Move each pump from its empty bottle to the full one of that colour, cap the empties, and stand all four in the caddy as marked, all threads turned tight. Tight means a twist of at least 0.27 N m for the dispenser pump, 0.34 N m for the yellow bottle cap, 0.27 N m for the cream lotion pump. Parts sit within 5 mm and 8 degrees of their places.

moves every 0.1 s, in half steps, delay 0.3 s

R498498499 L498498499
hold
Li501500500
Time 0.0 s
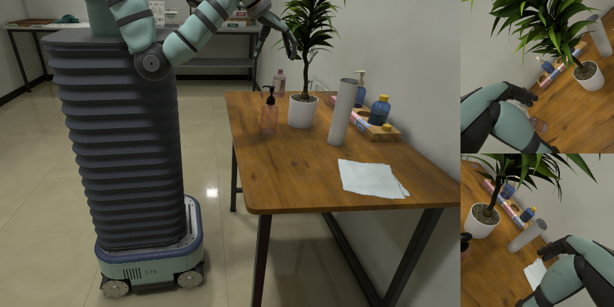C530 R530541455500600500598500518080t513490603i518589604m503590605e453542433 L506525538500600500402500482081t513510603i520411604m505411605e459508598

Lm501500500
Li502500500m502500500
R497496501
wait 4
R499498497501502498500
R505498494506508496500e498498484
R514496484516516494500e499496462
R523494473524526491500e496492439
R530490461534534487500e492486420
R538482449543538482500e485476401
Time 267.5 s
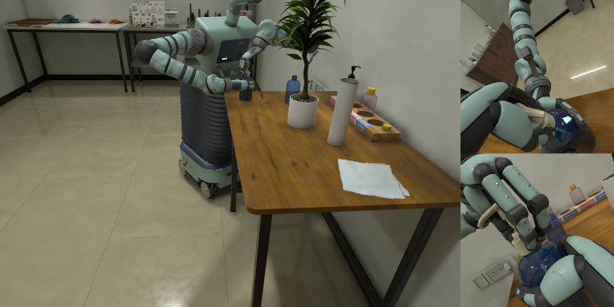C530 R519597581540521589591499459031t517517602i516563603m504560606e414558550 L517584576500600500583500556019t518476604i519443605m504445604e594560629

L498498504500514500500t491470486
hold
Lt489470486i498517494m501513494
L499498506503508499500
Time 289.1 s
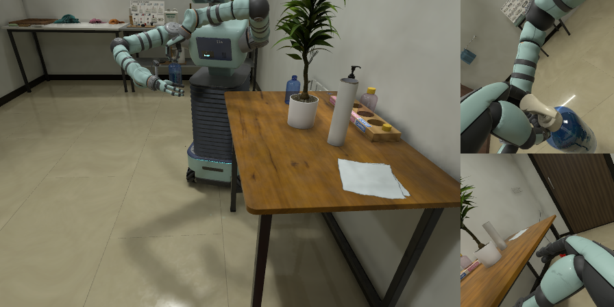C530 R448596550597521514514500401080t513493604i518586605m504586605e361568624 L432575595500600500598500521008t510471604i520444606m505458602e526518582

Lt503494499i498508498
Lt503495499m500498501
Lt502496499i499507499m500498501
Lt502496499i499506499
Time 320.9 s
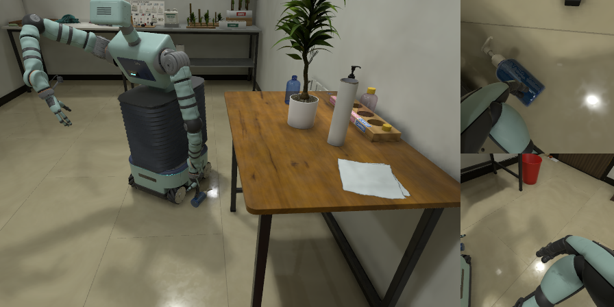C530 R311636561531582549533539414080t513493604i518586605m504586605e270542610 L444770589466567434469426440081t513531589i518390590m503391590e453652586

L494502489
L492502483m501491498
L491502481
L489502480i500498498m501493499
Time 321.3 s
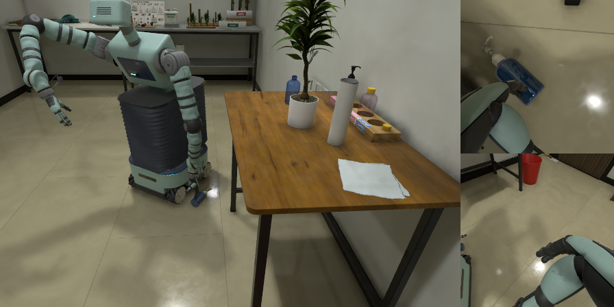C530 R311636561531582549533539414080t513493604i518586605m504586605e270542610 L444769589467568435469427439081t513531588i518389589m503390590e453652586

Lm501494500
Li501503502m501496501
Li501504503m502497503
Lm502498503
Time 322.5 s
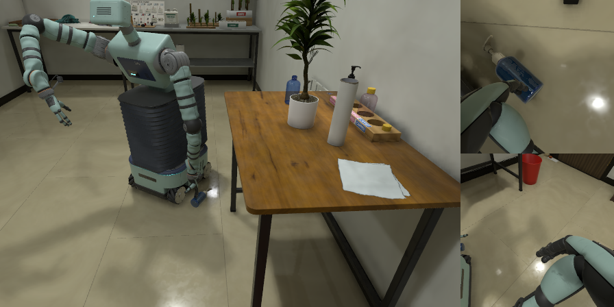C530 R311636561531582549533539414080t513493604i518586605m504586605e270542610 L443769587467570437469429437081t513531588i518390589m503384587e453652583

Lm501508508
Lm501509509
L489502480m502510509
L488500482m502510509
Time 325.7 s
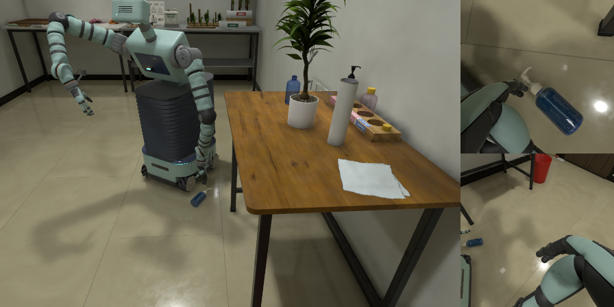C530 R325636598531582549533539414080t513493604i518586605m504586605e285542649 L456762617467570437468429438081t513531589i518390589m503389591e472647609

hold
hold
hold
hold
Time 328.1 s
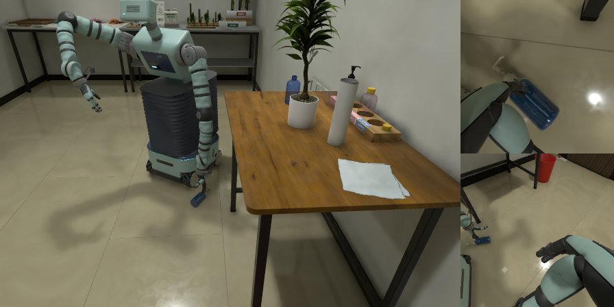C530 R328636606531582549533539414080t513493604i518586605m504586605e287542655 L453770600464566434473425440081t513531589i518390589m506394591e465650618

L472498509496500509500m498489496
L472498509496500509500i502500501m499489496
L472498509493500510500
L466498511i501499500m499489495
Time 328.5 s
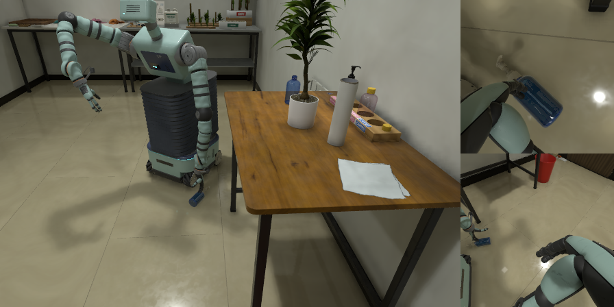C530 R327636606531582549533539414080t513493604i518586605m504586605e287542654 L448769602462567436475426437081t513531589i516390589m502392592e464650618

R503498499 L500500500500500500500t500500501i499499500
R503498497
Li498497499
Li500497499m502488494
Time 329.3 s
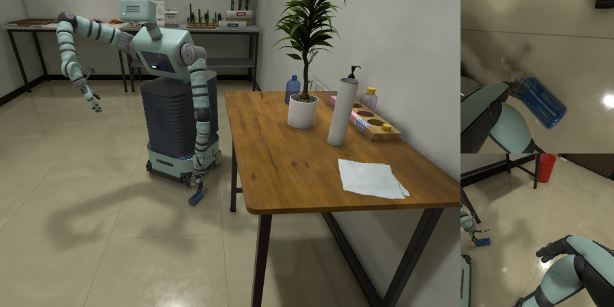C530 R327636606531582549533539414080t513493604i518586605m504586605e287542654 L448770602463571441474430433081t513531590i518391591m500391592e462650615

L518474519489500495500i499501500m503494496
L531476529490500493500i500502501m500506504
L544486539492502494500m499509506
L552496545494500493500m499508505e519504526
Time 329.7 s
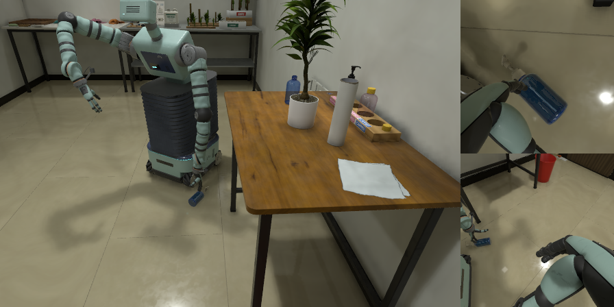C530 R328636605531582549533539414080t513493604i518586605m504586605e287542655 L448767603463569438473428437081t513532589i518388589m505380585e465647611

L553504548497500492500m499504502
L545510542497500492500
L530516526496500494500
L514516513497500497500
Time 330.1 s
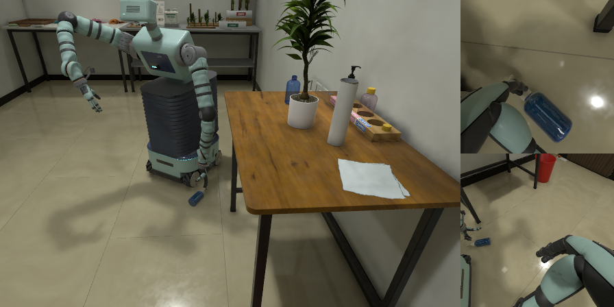C530 R328636605531582549533539414080t513493604i518586605m504586605e287542655 L458765612466567434469426441081t513532589i518390589m504388590e470648615

L505508504
L501500503
hold
hold
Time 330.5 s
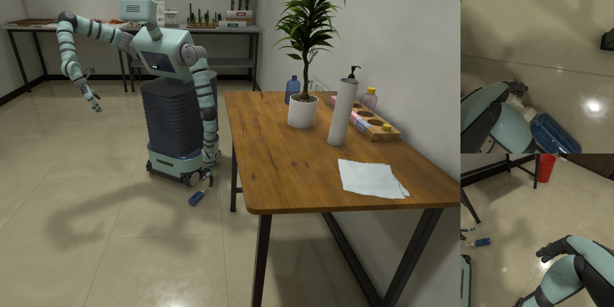C530 R328636605531582549533539414080t513493604i518586605m504586605e287542655 L463769617468567433466426442081t513532589i518390589m503389590e469650622

hold
L504506502503498497500
L506514501504498495500
L502514501504500495500
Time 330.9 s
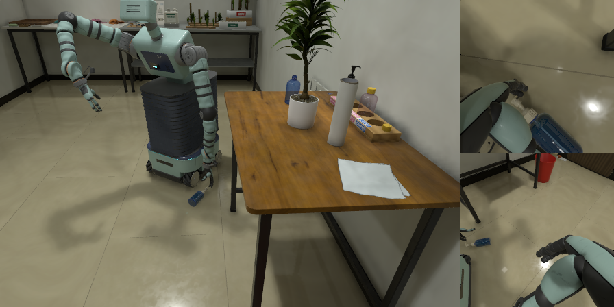C530 R328636605531582549533539414080t513493604i518586605m504586605e287542655 L463769617468567433466426442081t513532589i518390589m503389590e469651622

L497508501505500498500
L492502503
L489500506
L489498506499500502500
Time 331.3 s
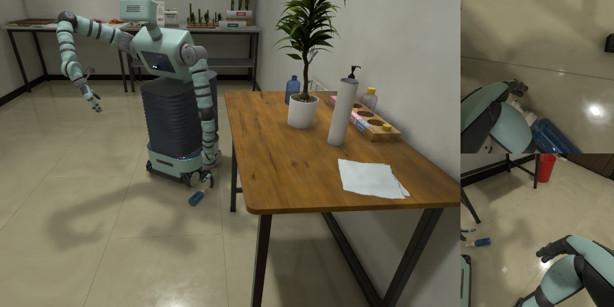C530 R328636605531582549533539414080t513493604i518586605m504586605e287542654 L464772617470570435464429440081t513532589i518390589m503389590e465652627

L488496508501500503500
L485494509
L485494509501500503500
L488494508503500503500
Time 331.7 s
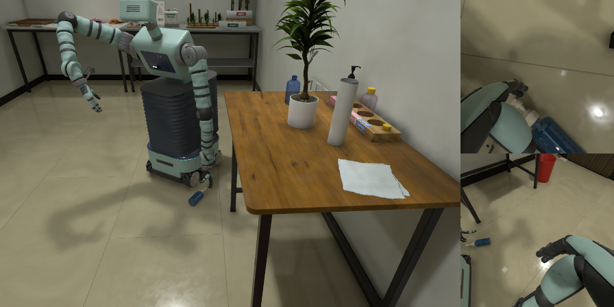C530 R328636605531582549533539414080t513493604i518586605m504586605e287542654 L462773618470570436465429439081t513532589i518390589m503389590e464653627

L488496508503500503500
L489496506501500503500
L491496505501500503500
L494496504
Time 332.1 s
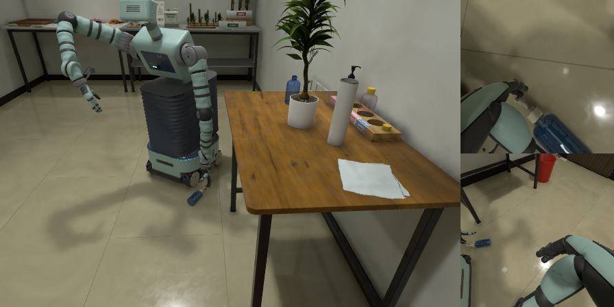C530 R328636605531582549533539414080t513493604i518586605m504586605e287542654 L458772620469571437466430438081t513532589i518390589m503389590e464652626

L496496505
L497498503
hold
L504496502
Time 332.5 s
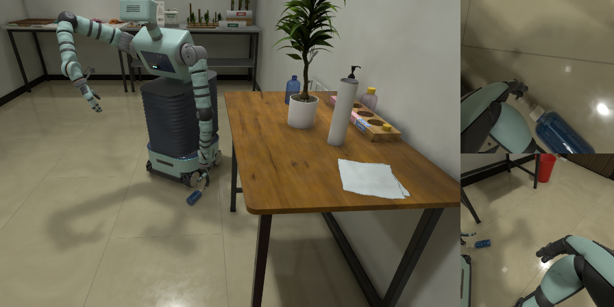C530 R328636605531582549533539414080t513493604i518586605m504586605e287542654 L457772621468571437467430437081t513532589i518390589m503389590e464652625

L507496503
L509496510
L507498518
L501498522
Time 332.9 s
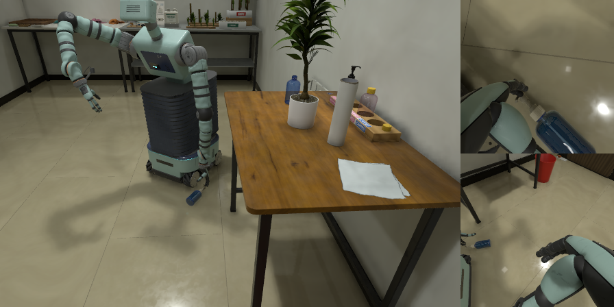C530 R328636605531582549533539414080t513493604i518586605m504586605e287542654 L457772621468571437467430437081t513532589i518390589m503389590e464652626

L495498522499500502500
L487500518501500503500
L485500513
L490498507
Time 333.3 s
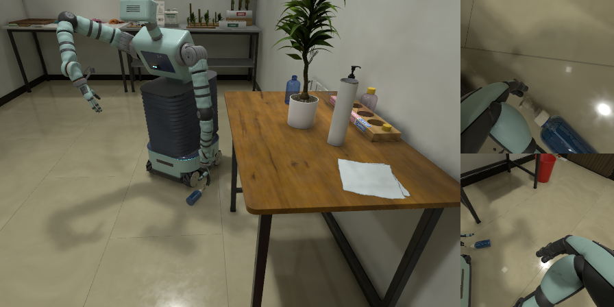C530 R328636605531582549533539414080t513493604i518586605m504586605e287542654 L457772625468571437467429437081t513532589i518390589m503389590e465653629

hold
hold
hold
L497502497
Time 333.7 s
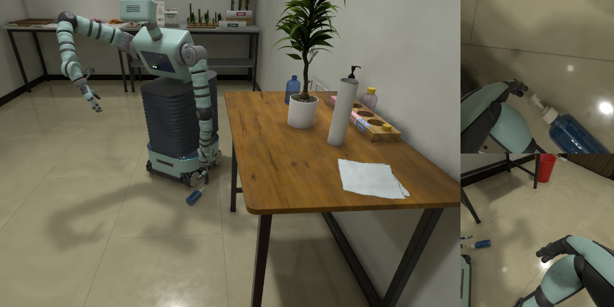C530 R328636605531582549533539414080t513493604i518586605m504586605e287542654 L455773627467571438468429437081t513532589i518390589m503389590e463653630

L494506493499498502500
L492504492
L494502489
L494500489
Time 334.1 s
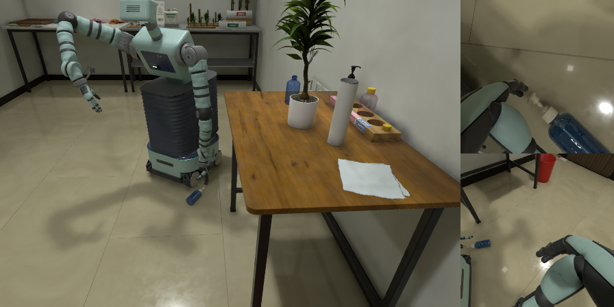C530 R328636605531582549533539414080t513493604i518586605m504586605e287542654 L454774627467571437469429437081t513532589i518390589m503389590e462654632

L496500489
L496498489
L495496491
L497496492m500501501
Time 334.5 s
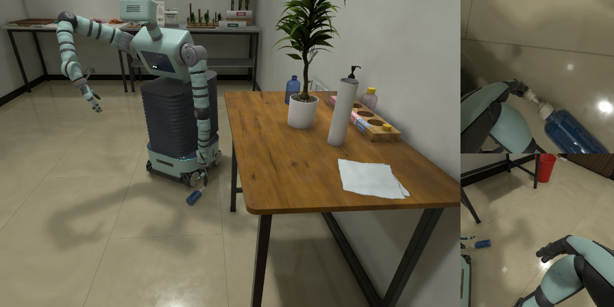C530 R328636605531582549533539414080t513493604i518586605m504586605e287542654 L453775624467571437469429437081t513532589i518389589m503389590e459654634

L496496494
hold
hold
hold
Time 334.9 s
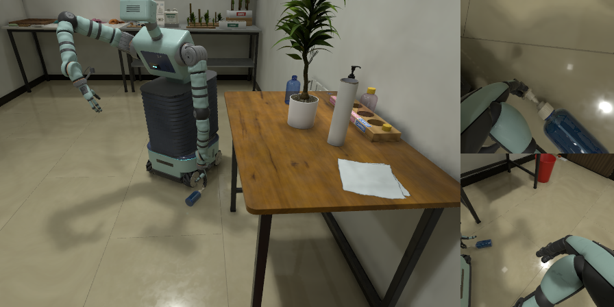C530 R328636605531582549533539414080t513493604i518586605m504586605e287542654 L452775622467571437469429437081t513532589i518389589m503389591e458654633

hold
L499496497
L498494495
L497492492
L495490491m501501500
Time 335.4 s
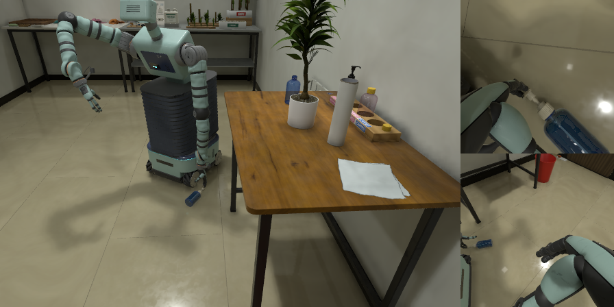C530 R328636605531582549533539414080t513493604i518586605m504586605e287542654 L452775622467571437469429437081t513532589i518389589m503389591e458654633

L494488489
L494488489
L496488489
L494490489m499500500
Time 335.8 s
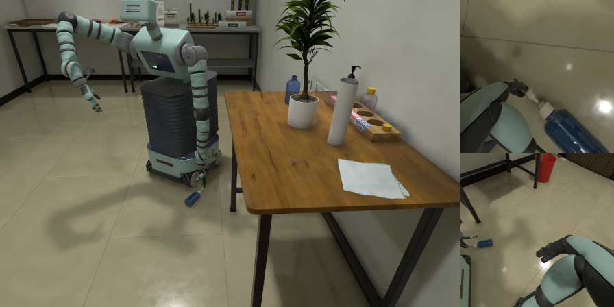C530 R328636605531582549533539414080t513493604i518586605m504586605e287542654 L451774620467570437469429437081t513532589i518389589m504389591e460653628

hold
hold
L500496500
hold
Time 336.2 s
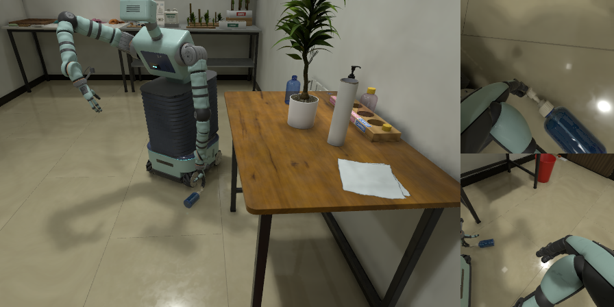C530 R328636605531582549533539414080t513493604i518586605m504586605e287542654 L450772618467571437469429437081t513532589i518389589m503390591e461652624

L500494500
L500490500
L500484500497500501500
L499482497
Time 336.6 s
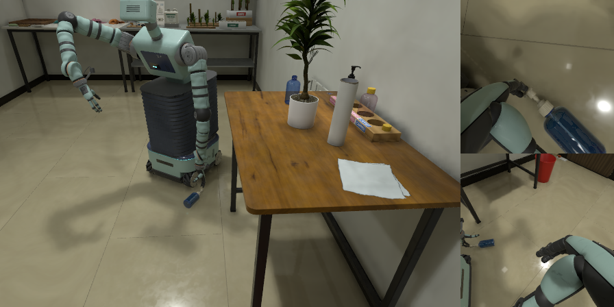C530 R328636605531582549533539414080t513493604i518586605m504586605e287542654 L450772618467571437469429437081t513532589i518389589m503390591e461652623

L498486495
L498492495
L495496496
L497500497
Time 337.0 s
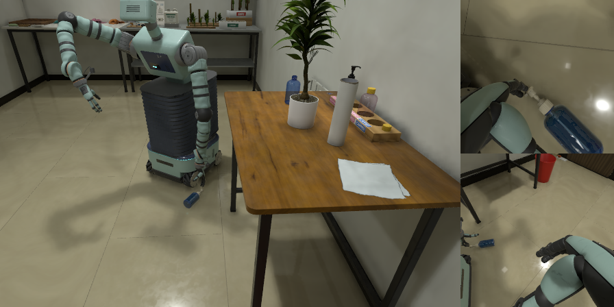C530 R328636605531582549533539414080t513493604i518586605m504586605e287542654 L450769617467570436469428437081t513532589i518390589m503390591e464651619

L501504498
L502506501
L501508503m501499500
L501508503
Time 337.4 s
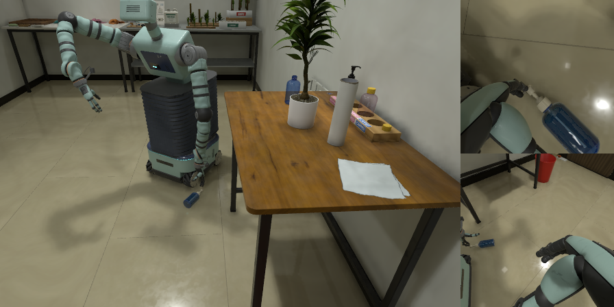C530 R328636605531582549533539414080t513493604i518586605m504586605e287542654 L449770617467570437469428437081t513532589i518390589m503390591e463651619

L501508503i499501500
L501508503i498501500m502500500
L501506503
L501504503
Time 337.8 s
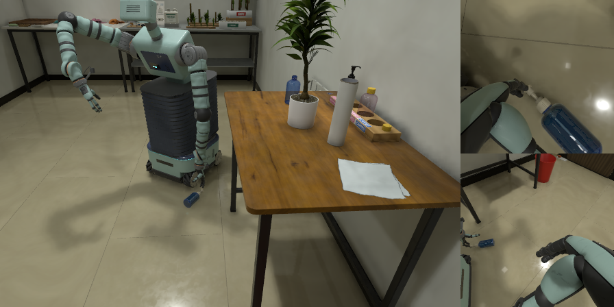C530 R328636605531582549533539414080t513493604i518586605m504586605e287542654 L450772617467570437469429437081t513532589i519389589m502389591e461652624

L502502501i498500501
L500500500m502501501
hold
Lm502502501
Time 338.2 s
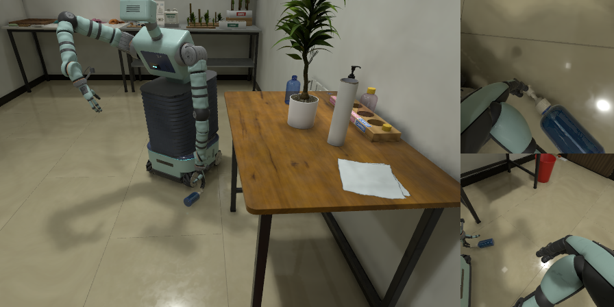C530 R328636605531582549533539414080t513493604i518586605m504586605e287542654 L450774618467570437469429437081t513532589i519390589m503388590e458654629

Li498500500
Li497500500
L498494499m503501501
L499490497
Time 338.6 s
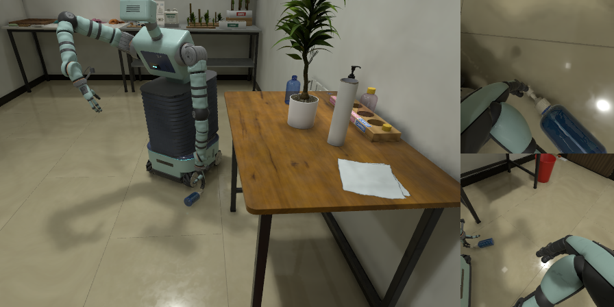C530 R328636605531582549533539414080t513493604i518586605m504586605e287542654 L450774618467570437469428437081t513532589i518390590m503389591e458654630

L498488495i497500499
L498490495
L500490496m503500500
L496488498
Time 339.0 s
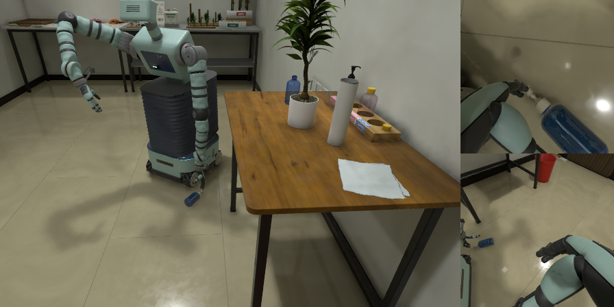C530 R328636605531582549533539414080t513493604i518586605m504586605e287542654 L450773617467570437469428437081t513532589i518390591m503390591e459653626

L499488497i497499499
L499488497
L497486497i497499498
L497486497
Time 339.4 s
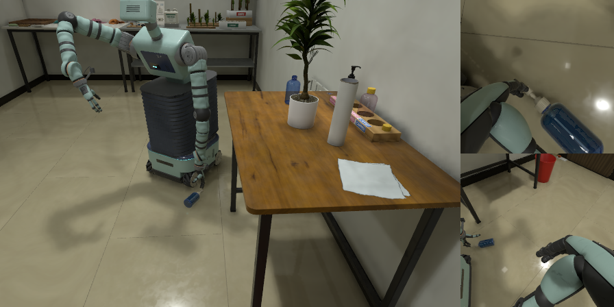C530 R328636605531582549533539414080t513493604i518586605m504586605e287542654 L449772616467570436469428437081t513532589i518391590m503390591e461652622

L498484495m503500500
L498484495i497499499e501492474
L497484497i497499499m503501500e497492477
L498486495
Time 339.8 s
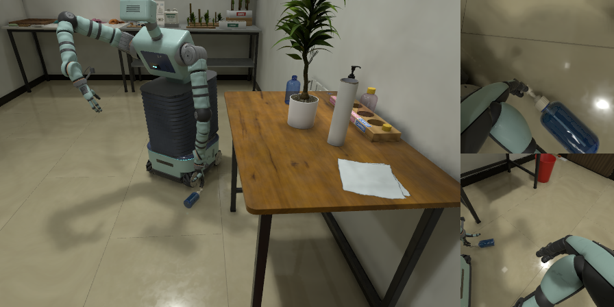C530 R328636605531582549533539414080t513493604i518586605m504586605e287542654 L449769615467570436469428437081t513532589i518391589m503389591e463650618

L499490497
Li497499500
hold
Li496499500
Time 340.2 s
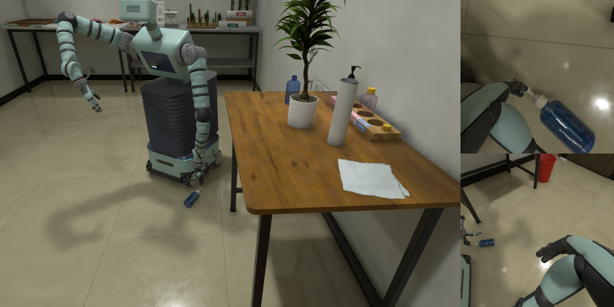C530 R328636605531582549533539414080t513493604i518586605m504586605e287542655 L448767614467570436469428437081t513532589i518390589m503389590e463649614

L500496500
L499492497
L498488495497500501500
L498486495
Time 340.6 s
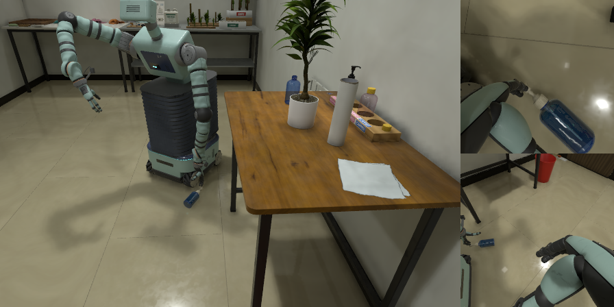C530 R328636605531582549533539414080t513493604i518586605m504586605e287542654 L448767614467570436469428437081t513532589i518389590m503389590e463649614

L496482494497500501500i496501500m503502501
L495478491497500503500
L494476489497500503500
L492472488497500503500
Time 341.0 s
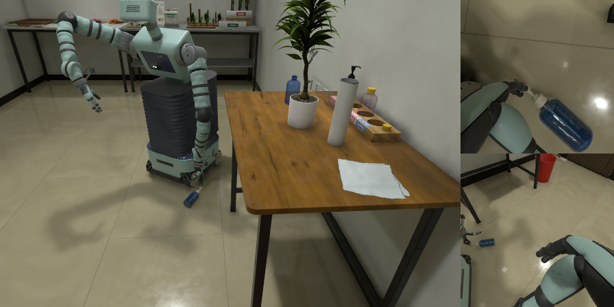C530 R328636605531582549533539414080t513493604i518586605m504586605e287542654 L448765613466569436470427438081t513532589i518389590m503389590e465647611

L492470483495500502500
L491468481495500502500m504501501
L488468477497500503500i497500499
L485470474
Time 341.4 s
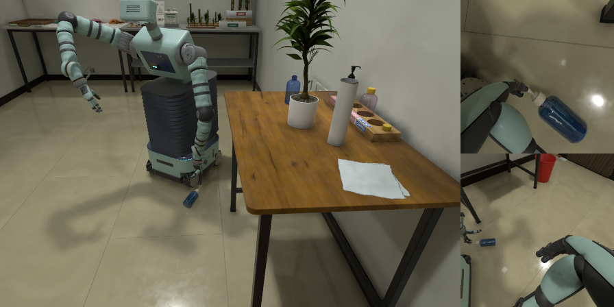C530 R328636605531582549533539414080t513493604i518586605m504586605e287542655 L446759610465566434471425440081t513532589i518390590m503389591e468644605

L486472472
L484474471
L484476471
L486478472
